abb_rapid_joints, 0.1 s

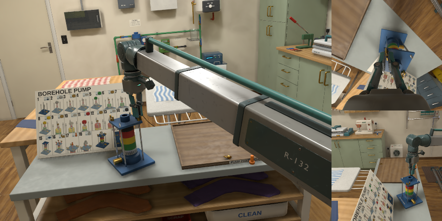R joints -28 100 199 199 0 -100 169, 793 403 215, 0 0 -100, -64 77 0, 6. Torso joints 663. Camera -205 356 581, 94 -5 -35, -9 -99 -8
MoveAbsJ [-28.5,100.0,199.3,199.3,0.1,-100.1,168.7], vmax, fine, tool0;
g_MoveTo 6.4;
Set_torso [663.5];

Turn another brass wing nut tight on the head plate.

MoveAbsJ [-28.5,100.1,199.5,199.5,0.0,-100.2,168.9], vmax, fine, tool0;
g_MoveTo 8.1;
